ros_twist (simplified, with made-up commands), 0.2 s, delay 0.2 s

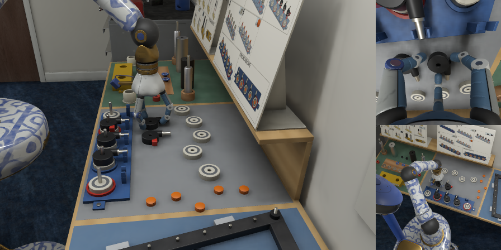R 494 132 22, 1 -1 -100, 58 81 0, 55, tips 0 -35 146, 31 18 147, -30 17 146. Base. Camera 490 -719 479, 12 86 -49, 99 -13 1

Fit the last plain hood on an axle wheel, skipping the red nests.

twist: {linear: {x: 0.000, y: 0.000, z: 0.000}, angular: {x: 0.00, y: 0.00, z: 0.00}}
gripper: {position: 0.053}
thumb: {thumb_x: 0.000, thumb_y: 0.009, thumb_z: 0.000}
index: {index_x: -0.010, index_y: -0.008, index_z: 0.000}
middle: {middle_x: 0.010, middle_y: -0.006, middle_z: 0.000}
cmd_vel: {linear: {x: 0.000, y: 0.000}, angular: {z: 0.00}}
